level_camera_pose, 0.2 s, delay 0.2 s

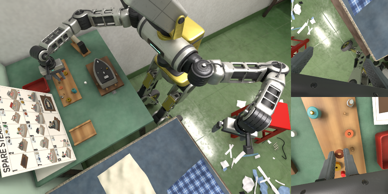R -499 800 507, 0 100 0, -88 0 -48, 19. L 347 716 161, 0 100 0, -95 0 30, 110. Base. Camera 863, -1 90 43, 100 1 0
R375700377500600500412500452019 L587679290500600500405500530110 B500500500

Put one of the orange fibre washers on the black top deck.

R403692379500600500412500452000
